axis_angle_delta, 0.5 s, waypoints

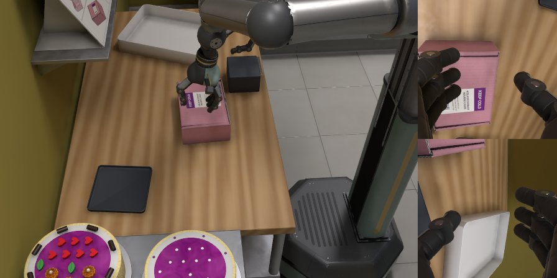R 448 -233 1001, 87 6 -49, 49 2 87, 59, tips 0 -39 145, 23 38 146, 0 37 146, -23 38 146. L 568 77 1016, 20 2 -98, 98 6 20, 59, tips 0 39 145, 23 -37 147, 0 -37 147, -23 -37 147. Base. Camera 569 1154 1992, -2 -69 -73, -100 5 -2

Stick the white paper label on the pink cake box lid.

right position: -0.1 0.1 0.1; gripper: 5.9; thumb: 0.0 0.0 0.0; index: 0.0 0.0 0.0; middle: 0.0 0.0 0.0; ring: 0.0 0.0 0.0
left position: 0.0 0.0 0.0; rotation: -0.35 0.74 0.57 0.1; gripper: 5.9; thumb: 0.0 0.0 0.0; index: 0.0 0.0 0.0; middle: 0.0 0.0 0.0; ring: 0.0 0.0 0.0
base: 0.0 0.0 0.0
